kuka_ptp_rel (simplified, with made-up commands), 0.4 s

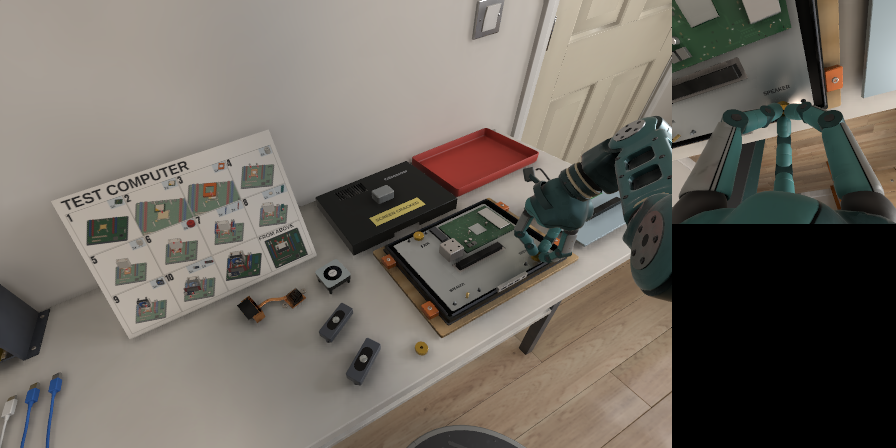R joints 6 7 80 39 -91 83, 411 34 49, 1 -1 -100, 1 -100 1, 6, tips 0 -11 153, 9 5 151, -11 6 153. Torso joints 829. Base. Camera -114 183 559, 65 36 -67, 37 -92 -13

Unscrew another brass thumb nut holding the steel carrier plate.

PTP_REL {A1 -3.18, A2 7.11, A3 -9.96, A4 -9.84, A5 -16.42, A6 -29.56}
GRIP(3.6)
SET_index({index_x 1.1, index_y -0.1, index_z 1.9})
